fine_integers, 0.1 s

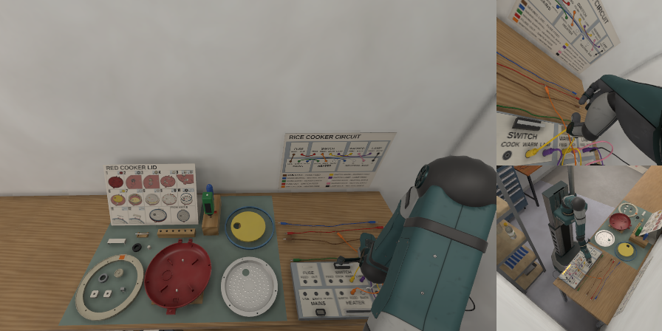R 482 -187 169, 18 -17 -97, 92 -31 23, 12, tips 17 28 106, 17 66 108, 6 43 74. Base. Camera 23 182 959, 74 8 -66, 10 -99 0
48231,-18728,16873,23617,16700,656,1189,1727,2783,10622,1739,6618,10776,643,4326,7390,0,0,0

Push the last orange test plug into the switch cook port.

48999,-18898,16750,25227,15544,1840,1184,1672,2713,10618,1739,6591,10765,642,4333,7408,-8,1,-2
